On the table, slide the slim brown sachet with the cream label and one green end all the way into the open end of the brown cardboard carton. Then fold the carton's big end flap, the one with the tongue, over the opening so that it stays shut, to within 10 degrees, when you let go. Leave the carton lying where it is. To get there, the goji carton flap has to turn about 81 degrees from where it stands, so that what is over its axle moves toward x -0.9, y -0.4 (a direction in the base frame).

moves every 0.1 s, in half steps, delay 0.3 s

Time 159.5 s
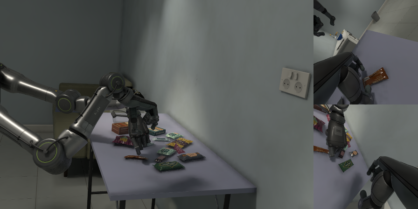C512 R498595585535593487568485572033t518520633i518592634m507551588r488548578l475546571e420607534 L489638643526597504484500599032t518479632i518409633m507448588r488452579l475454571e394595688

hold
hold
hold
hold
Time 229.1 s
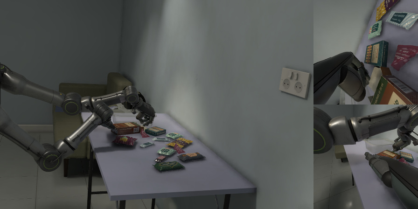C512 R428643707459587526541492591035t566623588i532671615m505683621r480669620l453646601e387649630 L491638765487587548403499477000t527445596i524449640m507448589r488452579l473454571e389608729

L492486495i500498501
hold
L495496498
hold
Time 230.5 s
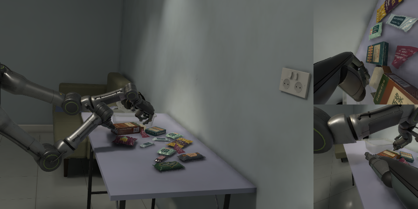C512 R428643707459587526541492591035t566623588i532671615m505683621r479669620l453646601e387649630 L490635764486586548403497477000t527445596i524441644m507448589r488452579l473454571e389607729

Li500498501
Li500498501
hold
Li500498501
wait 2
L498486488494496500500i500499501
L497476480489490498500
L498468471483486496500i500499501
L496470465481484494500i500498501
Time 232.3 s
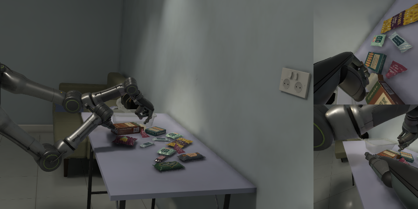C512 R428643707459587526541492591035t566623588i532671615m505683621r479669620l453646601e387649630 L489630752485595528407496463000t527445596i525433649m507448589r488452579l473454571e391604727

L490512474
L492516484
L495520491
L496520495
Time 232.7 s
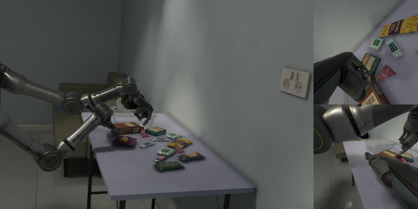C512 R428643707459587526541492591035t566623588i532671615m505683621r479669620l453646601e387649630 L487631744486597518410495457000t527445596i525433649m507448589r488452579l473454571e391606725

hold
L497508497
hold
hold
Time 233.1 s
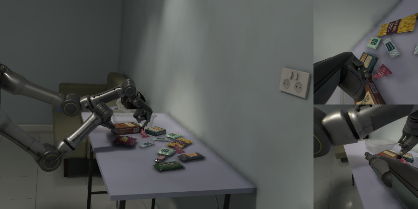C512 R428643707459587526541492591035t566623588i532671615m505683621r479669620l453646601e387649630 L487634743486598517410494457000t527445596i525433649m507448589r488452579l473454571e390608724

hold
L499496503
L498496507
L500496513
L499498515
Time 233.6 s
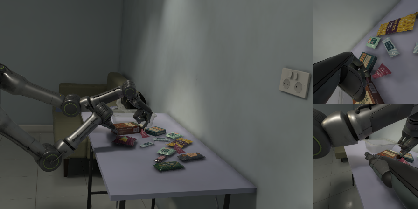C512 R428643707459587526541492591035t566623588i532671615m505683621r479669620l453646601e387649630 L487635743486598517410494457000t527445596i525433649m507448589r488452579l473454571e390609724

L499498513
L498498511
hold
hold
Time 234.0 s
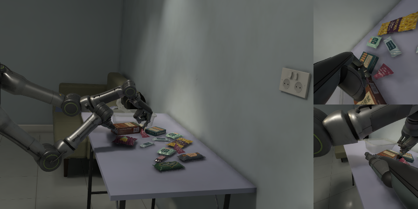C512 R428643707459587526541492591035t566623588i532671615m505683621r479669620l453646601e387649630 L487635745486598517410494457000t527445596i525433649m507448589r488452579l473454571e390608725

hold
hold
L501490497
L502482495
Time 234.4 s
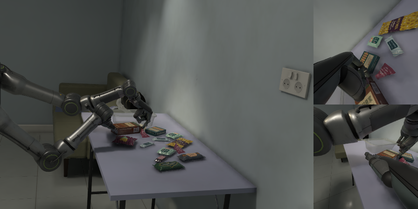C512 R428643707459587526541492591035t566623588i532671615m505683621r479669620l453646601e387649630 L487635746486598517410494457000t527445596i525433649m507448589r488452579l473454571e390608726

L506472500
L505468509503500501500
L505472526507504502500
L505480541510506505500
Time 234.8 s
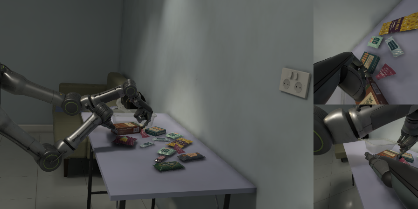C512 R428643707459587526541492591035t566623588i532671615m505683621r479669620l453646601e387649630 L488633746486598517410494457000t527445596i525433649m507448589r488452579l473454571e391606726

L504490552514510508500
L504496556516512509500
L503502554516512509500
L504508550515512507500
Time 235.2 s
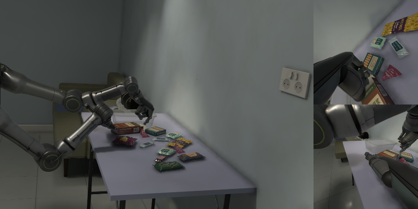C512 R428643707459587526541492591035t566623588i532671615m505683621r479669620l453646601e387649630 L489630750485597520409494458000t527445596i525433649m507448589r488452579l473454571e391602727

L502514540513510506500
L502518529512508504500
L500514517
hold
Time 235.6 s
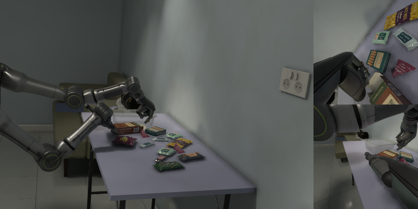C512 R428643707459587526541492591035t566623588i532671615m505683621r479669620l453646601e387649630 L490631760481594529407493464000t527445596i525433649m507448589r488452579l473454571e392597729

hold
hold
hold
L497508497
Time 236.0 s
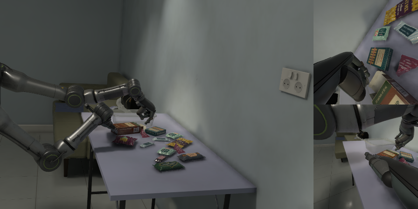C512 R428643707459587526541492591035t566623588i532671615m505683621r479669620l453646601e387649630 L490633762481592533406493465000t527445596i525433649m507448589r488452579l473454571e392597730

L499518496
L496530495
L493534494500502500500
L488532492499502503500
L483526489
